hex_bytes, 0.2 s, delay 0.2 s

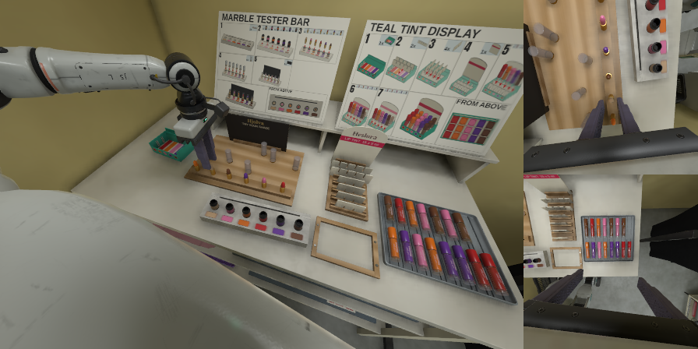R 438 204 86, 0 100 0, 88 0 -47, 128. L -166 404 403, 0 100 0, -26 0 -97, 30. Base. Head 28 49. Camera 1336, 0 76 65, 100 0 0

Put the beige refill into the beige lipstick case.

8008008008008008000008058028C0800800800C31800800800800800
